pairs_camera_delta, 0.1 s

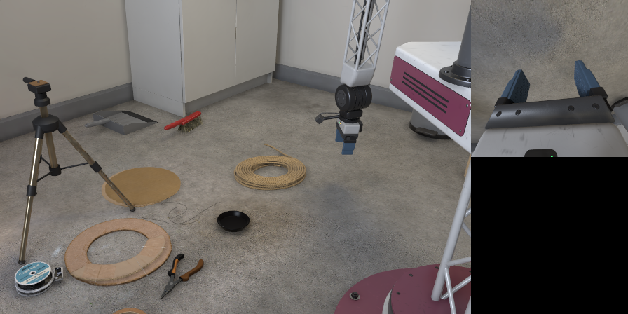R 390 -44 1596, -3 84 53, -6 -54 84, 80. Camera 876, 2 -89 -45

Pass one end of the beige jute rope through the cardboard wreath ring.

position x=-16 y=-6 z=+25 rotation rx=-1.2 ry=+4.3 rz=+2.5 grip=-4
